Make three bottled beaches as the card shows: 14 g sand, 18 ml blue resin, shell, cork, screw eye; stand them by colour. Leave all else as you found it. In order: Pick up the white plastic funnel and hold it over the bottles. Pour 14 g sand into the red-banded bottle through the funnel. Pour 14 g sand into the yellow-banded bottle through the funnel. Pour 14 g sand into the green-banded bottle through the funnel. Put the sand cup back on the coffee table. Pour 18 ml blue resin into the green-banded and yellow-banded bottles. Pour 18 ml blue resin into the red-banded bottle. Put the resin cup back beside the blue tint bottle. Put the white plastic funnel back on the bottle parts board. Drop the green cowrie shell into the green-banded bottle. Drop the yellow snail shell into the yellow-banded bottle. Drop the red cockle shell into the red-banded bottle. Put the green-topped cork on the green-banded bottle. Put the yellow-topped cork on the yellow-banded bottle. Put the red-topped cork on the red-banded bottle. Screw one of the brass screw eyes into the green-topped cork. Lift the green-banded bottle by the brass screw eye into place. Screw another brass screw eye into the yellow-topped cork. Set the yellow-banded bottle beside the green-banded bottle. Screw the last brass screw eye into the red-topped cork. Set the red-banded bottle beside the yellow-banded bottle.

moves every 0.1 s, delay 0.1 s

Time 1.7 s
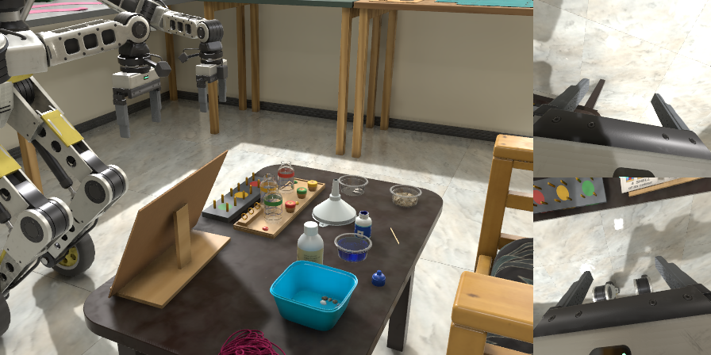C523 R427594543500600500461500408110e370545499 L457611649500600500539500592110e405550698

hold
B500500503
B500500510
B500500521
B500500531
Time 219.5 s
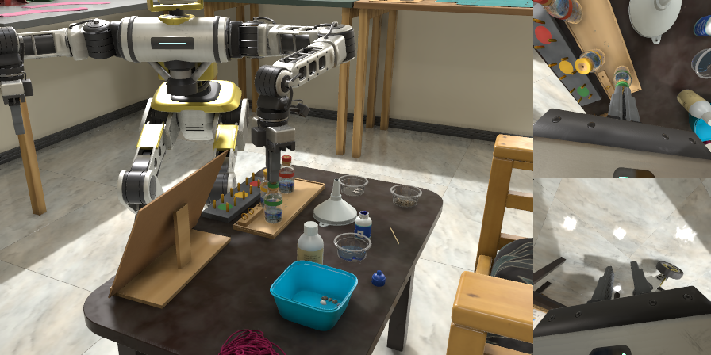C523 R344605575499600499456500590030e306565634 L500619527499600500537500407002e539555586

L501504501500546500500
L501504500500546500500
L501504500500546499500e499500499
L500504501500543499500e499499499
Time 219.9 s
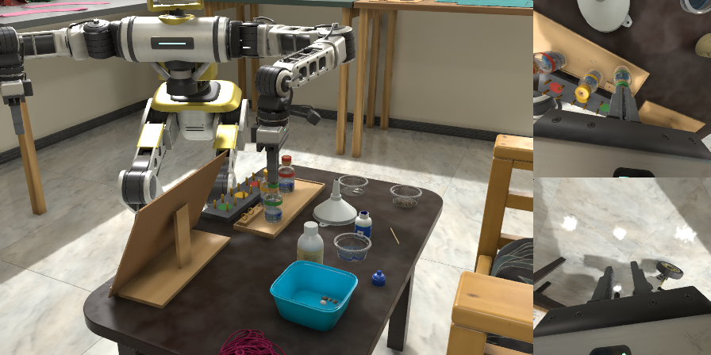C523 R344605575499600499456500590030e306565634 L500619527499600500469500405002e540556586

L500502501501527500500
L501500501
hold
hold
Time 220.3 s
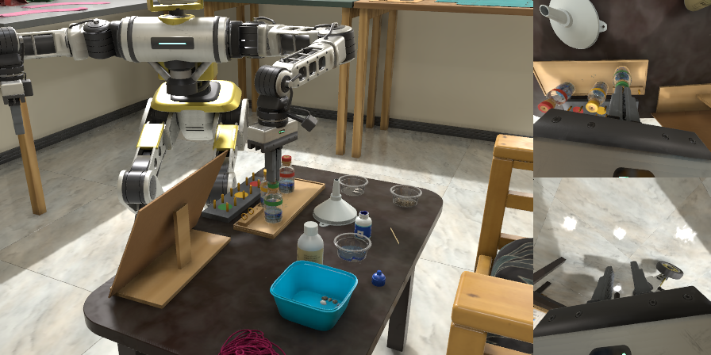C523 R344605575499600499456500590030e306565634 L500619527500600501433500425002e539556586

L500500500
hold
hold
hold
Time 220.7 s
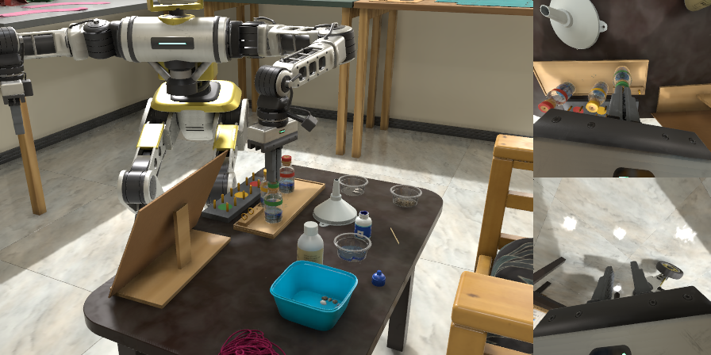C523 R344605575499600500456500590030e306565634 L500619527500600501434500425002e539556586

L500495500
L500488500
L500476500
L497468501
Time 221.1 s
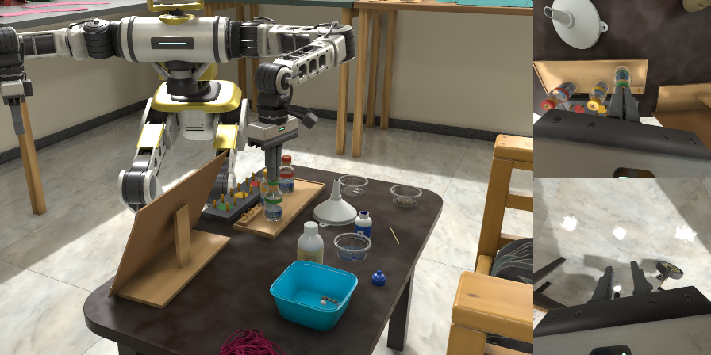C523 R344605575499600500456500590030e306565634 L500616527500600501434500425002e539555586

L483471509
L467481518e494487497
L458491522
L455497523
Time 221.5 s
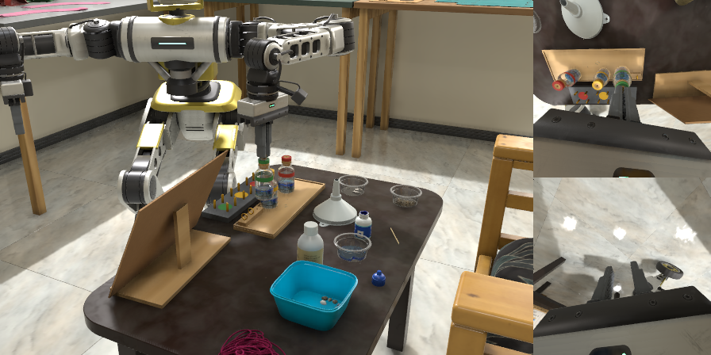C523 R344605575499600500456500590030e306565634 L492605531500600500434500425002e538550586

L455500524500500500500
L457500523
L467500518
L479500511
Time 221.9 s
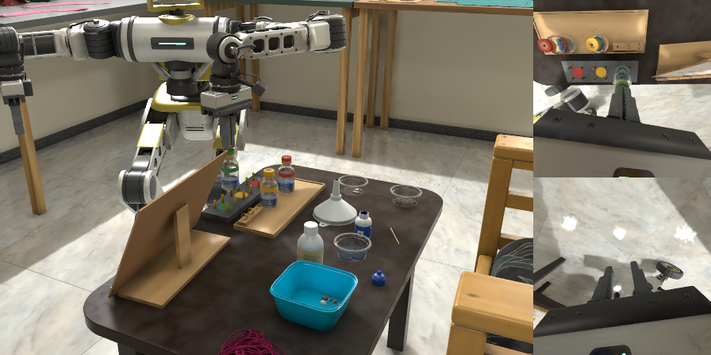C523 R344605575499600500456500590030e306565634 L473604541500600500434500425002e532548582

L490500505
hold
L500500500
hold
